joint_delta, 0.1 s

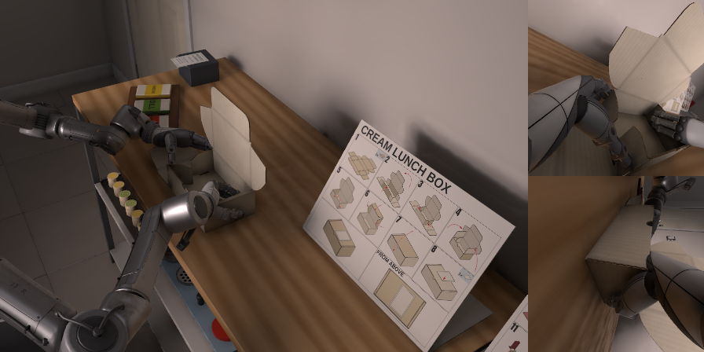R joints 47 53 -56 114 41 -34 -36, 701 -112 30, 81 7 -59, -9 100 -1, 4, tips 17 40 133, 24 59 133, 6 62 132, -11 62 131. L joints 25 45 -39 118 26 -31 104, 637 87 51, 15 -93 -34, -99 -16 0, 104, tips 8 14 131, 24 -119 127, 6 -121 125, -11 -127 123. Torso joints 581. Base. Camera 419 -1110 920, 26 75 -60, 94 -33 0

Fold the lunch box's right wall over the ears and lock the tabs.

R467478508482447523496496t501520492i499494497m500502501r500498499 L498482505497481484508499t497474506i500509502m500500500r500500500 T498 B500500500
